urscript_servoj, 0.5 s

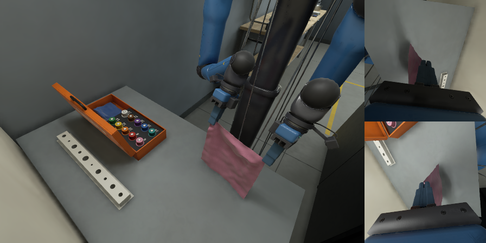R joints -53 -10 138 -23 -115 -38, 314 -37 251, 38 -8 -92, -90 18 -39, 2. L joints -3 -18 146 4 -105 -97, 360 187 263, 38 -8 -92, 90 -19 39, 1. Torso joints 845. Base. Camera 774 164 701, -58 -44 -69, -63 77 4
servoj([-0.9218, -0.1815, 2.4003, -0.3971, -2.0089, -0.6560]) # right
rq_move(250) # right
servoj([-0.0552, -0.3195, 2.5497, 0.0616, -1.8307, -1.6935]) # left
rq_move(251) # left
set_torso([0.845])
set_base([0.000, 0.000, 0.0000])

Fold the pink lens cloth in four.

servoj([-0.8996, -0.1848, 2.3841, -0.3811, -1.9860, -0.6618]) # right
rq_move(255) # right
servoj([-0.0596, -0.3113, 2.5240, 0.0611, -1.8219, -1.6894]) # left
rq_move(255) # left
set_base([0.000, 0.000, 0.0001])
